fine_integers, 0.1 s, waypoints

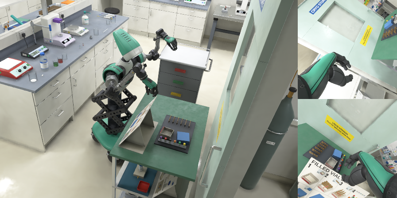R 510 -449 363, 3 1 -100, 100 7 3, 26, tips 15 27 124, 24 68 125, 6 67 125, -10 40 66, -22 39 60. L 425 331 381, 60 6 -80, -70 53 -48, 20, tips 15 -29 124, 24 -65 125, 7 -64 125, -10 -40 67, -22 -39 60. Base. Camera 989 -1858 1386, -27 77 -58, 92 39 9
50998,-44865,36281,21313,22806,420,2560,1512,2661,12444,2382,6755,12543,625,6687,12540,-1041,3994,6626,-2151,3937,5969,42467,33089,38149,-12453,22050,-3427,2032,1521,-2891,12449,2383,-6456,12487,657,-6388,12540,-991,-4005,6660,-2152,-3863,5994,0,0,0

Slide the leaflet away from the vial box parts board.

50855,-47096,33281,20361,22819,-372,2507,1517,2756,12396,2379,6731,12505,632,6623,12496,-1052,3984,6646,-2156,3933,6010,42554,33148,38092,-12426,22020,-3476,1987,1517,-2974,12400,2387,-6420,12572,656,-6406,12547,-1076,-4015,6613,-2128,-3855,5988,8,36,0
